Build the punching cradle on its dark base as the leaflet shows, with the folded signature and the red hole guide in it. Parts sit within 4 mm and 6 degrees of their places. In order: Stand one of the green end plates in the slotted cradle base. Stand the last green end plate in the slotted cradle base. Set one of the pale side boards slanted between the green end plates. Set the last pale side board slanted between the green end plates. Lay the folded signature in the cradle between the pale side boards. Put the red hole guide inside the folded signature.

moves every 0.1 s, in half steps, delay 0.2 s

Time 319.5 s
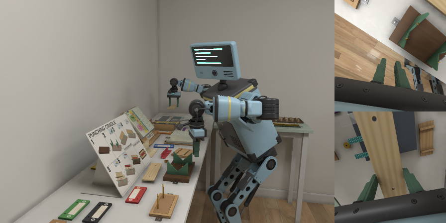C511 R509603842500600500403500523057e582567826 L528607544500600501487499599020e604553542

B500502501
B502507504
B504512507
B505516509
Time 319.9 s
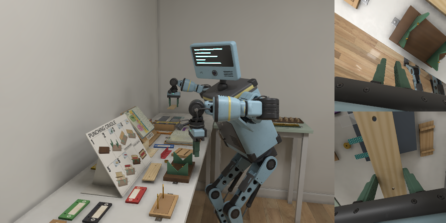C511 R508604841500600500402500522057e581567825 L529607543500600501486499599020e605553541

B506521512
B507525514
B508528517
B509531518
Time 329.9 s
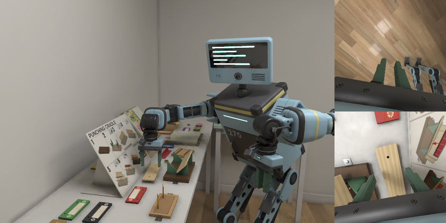C511 R474626556500600500401500515070e498577629 L576607462500600501462499592020e650552479

R499546498
R500528500500498500500
R500510500
R500500500
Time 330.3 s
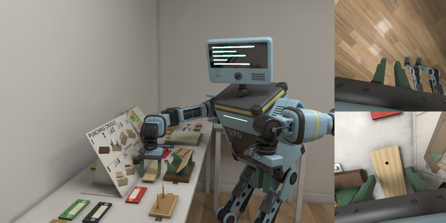C511 R474636556500600500401500515070e499581628 L576607462500600501462499592020e650552479

R500500500501500502460
R500500500501500502460
R500500500500500500460
R500500500500500500490
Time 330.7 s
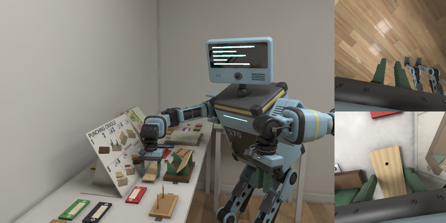C511 R474636556499600501401499514057e499581628 L576607462500600501462499592020e650552479

R500500500500500500490
R500500500500500500490
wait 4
R500470500
R501438502
R501410502
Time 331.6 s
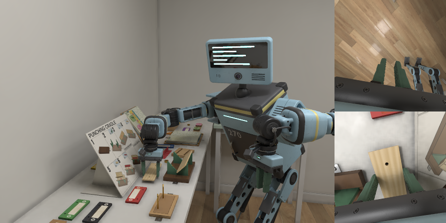C511 R474636556500600501401500514057e499580628 L576607462500600501462499592020e650553479

R505402504501502502500
R520404506503502512500e496446505
R536418509504504523500e495448515
R548444513506504529500e495460515
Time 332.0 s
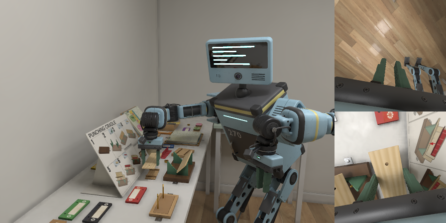C511 R476615556496600501401496515057e498570629 L576607462500600501462499592020e650552479

R553466515508504533500e499466510
R557480513507506535500e504462502
R557484513507506535500e510446494
R558496514508504533500e521434485
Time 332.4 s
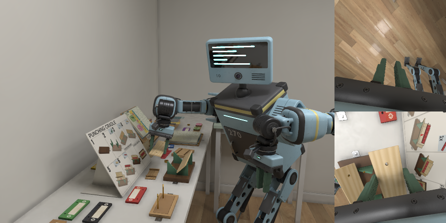C511 R485606559475597505405475518057e498561632 L576607462500600501462499592020e650553479

R557506513508504533500e527436479
R549536512508504528500e522478470
R536552509503504521500e515506470
R519564505502502511500
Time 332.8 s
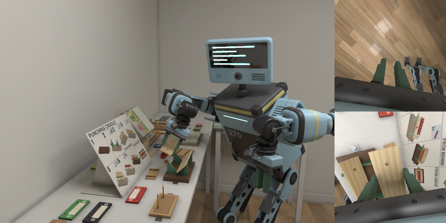C511 R497606561452587511415451519057e502551627 L576607462500600501462499592020e650552479

R505552501
R500528500
hold
R502500499
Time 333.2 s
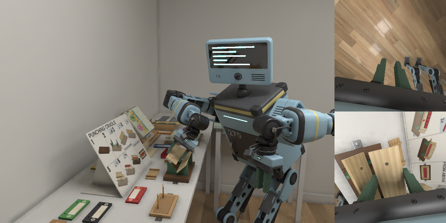C511 R501618562446583513419444519057e503556625 L576607462500600501462499592020e650553479

hold
hold
R497508499501500502500
R493514500
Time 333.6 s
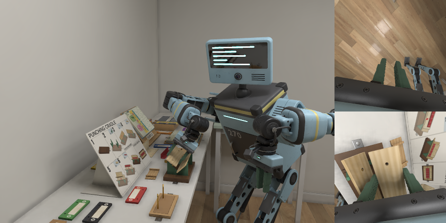C511 R501618562446583513419444519057e503556625 L576607462500600501462499592020e650553479

R493516500
R494512501500500500510
R497508502500500500505
R500500500
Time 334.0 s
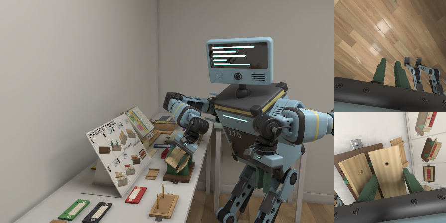C511 R500621562445583513420444519058e502557624 L576607462500600501462499592020e650553479

R506492499
R512482497
R511486498
hold
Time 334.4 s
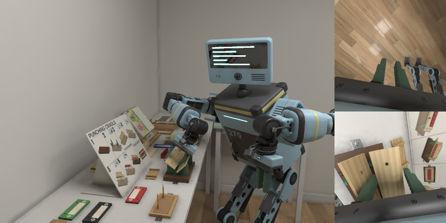C511 R501620562445583513420444519062e503557624 L576607462500600501462499592020e650553479

R500498500
hold
hold
hold
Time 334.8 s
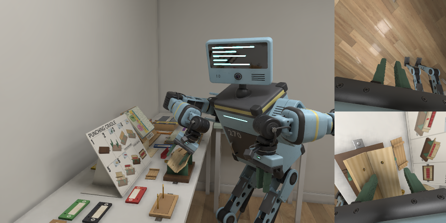C511 R501618562445583513420444519062e503556624 L576607462500600501462499592020e650553479

R503466498
R507436503500500500466e510450508
R503430528499500494500e497442537
R497444560496500486500e477458570
R489468586495500480500
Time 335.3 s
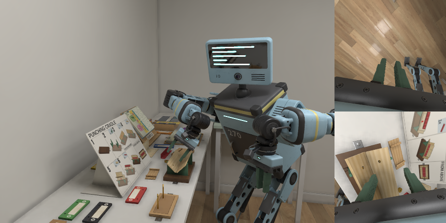C511 R502610563446583513419444519055e503548627 L576607462500600501462499592020e650553479

R485490600496500477500
R483502604496500477500
R479502601497500479500
R471504599497500479500e483516622
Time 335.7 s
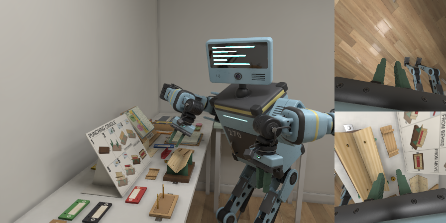C511 R500604581459590510412457521028e495548651 L576607462500600501462499592020e650553479

R463504597497500479500e493516623
R453504593498500480500
R448506588497500483500
R441508584498500485500
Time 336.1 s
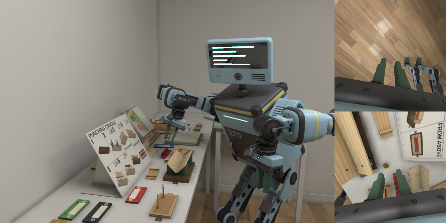C511 R494605602473596506406472521028e492552677 L576607462500600501462499592020e650552479

R435506581498500485500
R434508580498502485500
R433508578496502486500e522520564
R433508578496500486500e523516558
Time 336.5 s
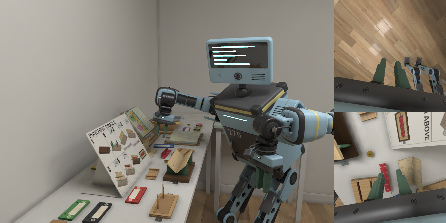C511 R481606621485599504404484522028e496559697 L576607462500600501462499592020e650552479

R434508577497500488500e521512546
R438516572499500487500
R444526566498500489500
R465538542499500494500
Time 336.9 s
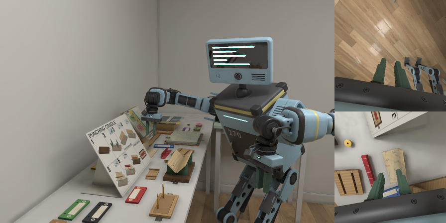C511 R465609639497600501403497523028e500562707 L576607462500600501462499592020e650552479

R484540516
R497526502
R500508500500500500500
hold
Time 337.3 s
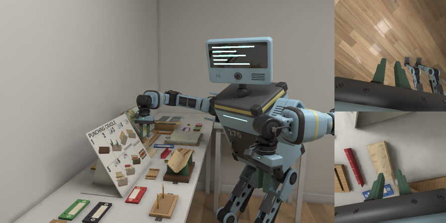C511 R460616645500600501403500523028e501565709 L576607462500600501462499592020e650552479

hold
R502520499
R502538499
R500540500
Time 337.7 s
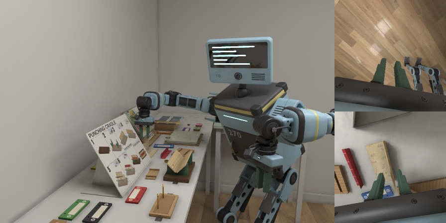C511 R460617645500600500403500523028e501566710 L576607462500600501462499592020e650552479

R500530500
R500518500
hold
hold
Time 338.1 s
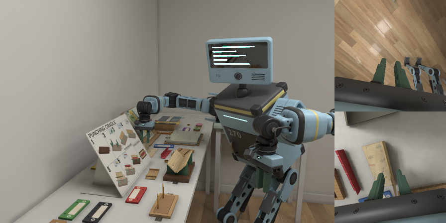C511 R461624645500600501403500523028e501568710 L576607462500600501462499592020e650552479

R500500500499500498472
hold
hold
hold
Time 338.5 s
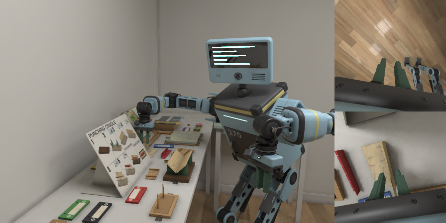C511 R461624645501600500403501523010e501568710 L576607462500600501462499592020e650552479

hold
hold
R500466500
R502430499e501474497 Le500500500
R505404497e500462493
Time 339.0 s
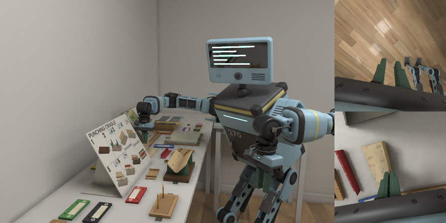C511 R461624645501600500403501523002e501568710 L576607462500600501462499592020e650552479

R514398492502500499500
R536410474501500495500
R560432452498500489500
R578460436495500484500
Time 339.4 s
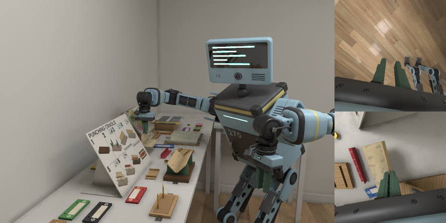C511 R464602642502600500403502523002e501560708 L576607462500600501462499592020e650553479

R589480430496500481500
R590492429496500481500e486486464
R592492428496500481500e486484462
R592492428496500481500e485486455
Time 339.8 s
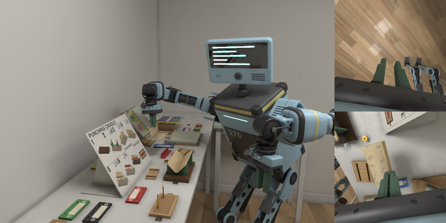C511 R480596630512599498403513523002e498557701 L576607462500600501462499592020e650552479

R592494428495500480500e485492455
R590492425495500480500e485488448
R586494422494500478500
R567494410493500474500
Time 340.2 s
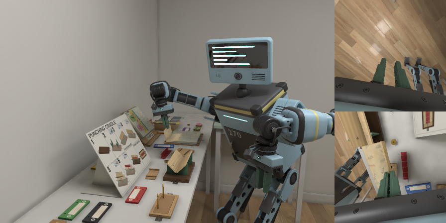C511 R499594614526597495406526522002e495554690 L576607462500600501462499592020e650553479

R542498400492502467500
R507504395490502464500
R477510400489500462500e487534412
R458520406490500464500e492540409
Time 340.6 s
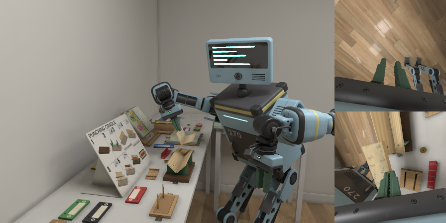C511 R511593595545589491414546521002e491557673 L576607462500600501462499592020e650553479

R451532415492502467500e497544410
R460556438493502476500e500548434
R475572462493500485500e502548461
R488572484
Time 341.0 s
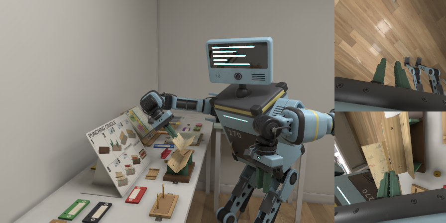C511 R503598575566574485428567518002e490566655 L576607462500600501462499592020e650553479

R495558496
R497534499
hold
hold
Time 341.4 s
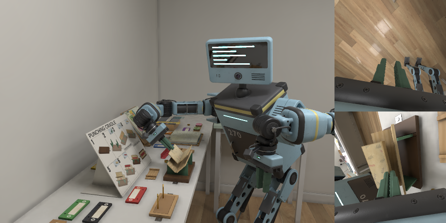C511 R501613572569571484431571516002e490573653 L576607462500600501462499592020e650552479

hold
R499510503500502500500
R499520503
R498522501
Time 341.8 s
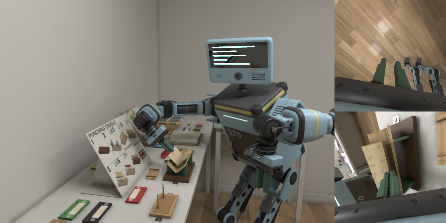C511 R501614572568571483431571517002e490574653 L576607462500600501462499592020e650552479

R497516499500500500512
R500510500
hold
hold
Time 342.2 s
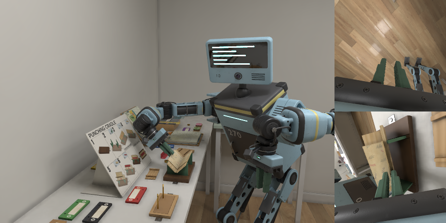C511 R500617572569571483431571517014e490576653 L576607462500600501462499592020e650552479

hold
hold
R485474502
R472448508500500500510e500470496
R478436525501500506500e498456520
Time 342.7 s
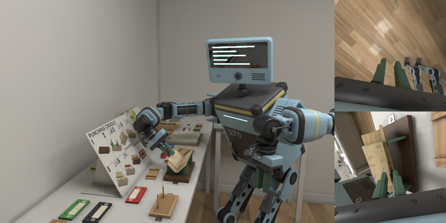C511 R499615573569571483431571517014e490575653 L576607462500600501462499592020e650552479

R489446548505502516500
R492470572507502526500
R492498591508502533500
R490512599511502533500
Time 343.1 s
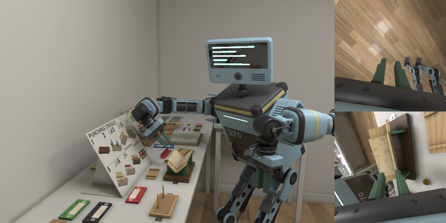C511 R496604582560578484424562520024e489566663 L576607462500600501462499592020e650553479

R490512599511502533500e511476596
R490512599511502533500e517480595
R490512599509502534500e521486590
R488512601511502533500e527492591
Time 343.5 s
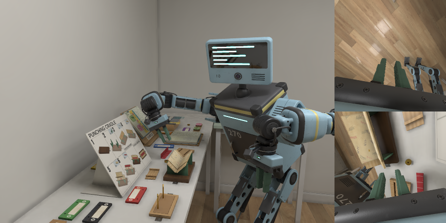C511 R494607604538592490412540525024e492562684 L576607462500600501462499592020e650552479

R488510601511502533500e531494586
R489518598511502533500
R488528593510502532500
R490548573507502524500
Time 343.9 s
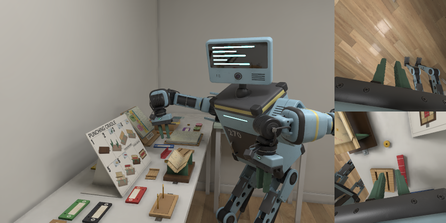C511 R491611628511599497405512528024e498561703 L576607462500600501462499592020e650552479

R494562548505500516500
R497564523503500510500
R500554507
R500532500
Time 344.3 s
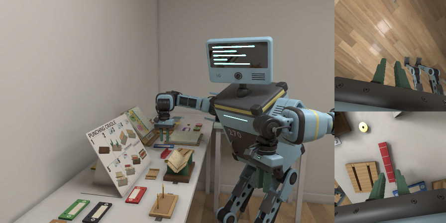C511 R490622637501600500404501529024e503566712 L576607462500600501462499592020e650552479

hold
hold
hold
R500518500
R500538500
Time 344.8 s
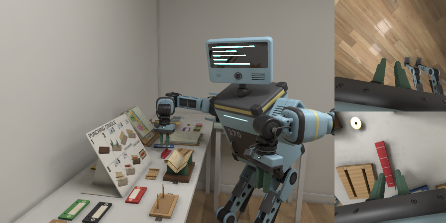C511 R490626637500600500404500529024e503568712 L576607462500600501462499592020e650552479

R500542500e497506495
R499532498
R500518500
hold
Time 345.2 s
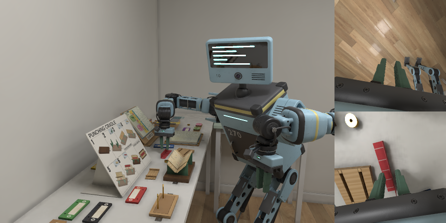C511 R490633637500600500404500529024e502569712 L576607462500600501462499592020e650552479

R500500500
R499498498500500500476
hold
R500500500
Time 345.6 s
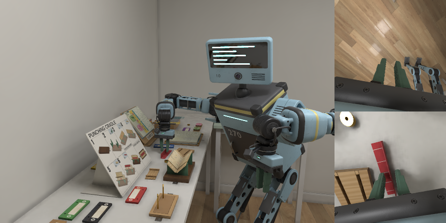C511 R490634637500600500404500529024e502569712 L576607462500600501462499592020e650552479

hold
hold
hold
R500466500
R500430500
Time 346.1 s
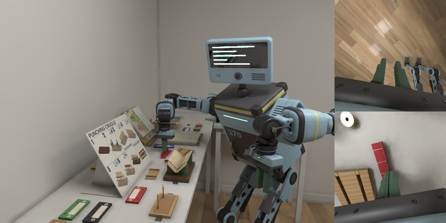C511 R490634637500600500404500529000e502569712 L576607462500600501462499592020e650552479

R502404496501498497500
R505398485500498496500
R513410455498498489500e481462460
R522434424496498481500e469460432
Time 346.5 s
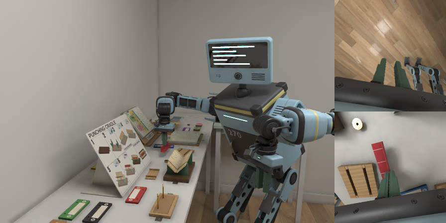C511 R491616635502600500404502528000e502565711 L576607462500600501462499592020e650552479

R529460401494498475500e463472415
R532480390493498474500e464482405
R532490387492498472500
R534488386491496473500
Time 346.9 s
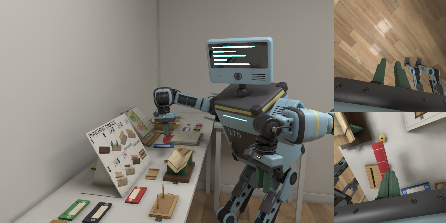C511 R495606619515599497405516527000e495558694 L576607462500600501462499592020e650553479

R533488389491496473500
R533488389492498472500e487504401
R532490387492498472500e493506399
R532498390492498475500e499514405
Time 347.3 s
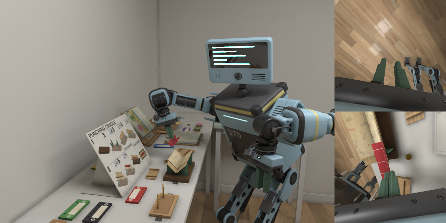C511 R502603595535593492410536523000e490559672 L576607462500600501462499592020e650552479

R527524409492498479500
R520550432495498484500
R509562464497500490500
R502556487
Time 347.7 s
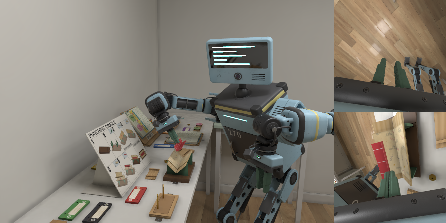C511 R508606573551585489417552520000e490564654 L576607462500600501462499592020e650552479

R500534500
hold
hold
hold
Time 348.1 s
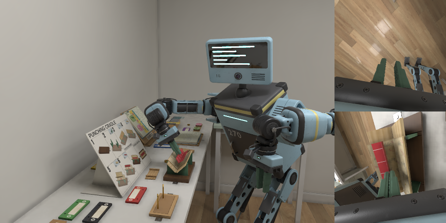C511 R509615570553584487419555519000e490569653 L576607462500600501462499592020e650552479

R497508499
R496518500498500501500
R497520499
R500516500498502501512
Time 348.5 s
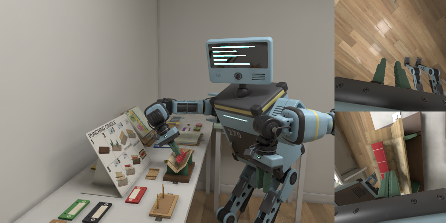C511 R509617570553584487418555519000e490570653 L576607462500600501462499592020e650552479

R500510500
R500504500500500500500
R500500500
R500498500
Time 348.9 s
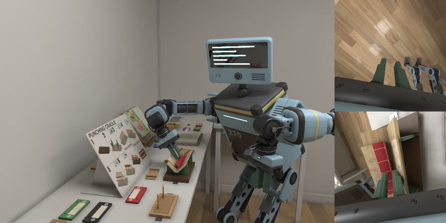C511 R509619570553584486418554520012e490571654 L576607462500600501462499592020e650552479

R492488502
R488480503e500486500
R490486503e500486500
hold
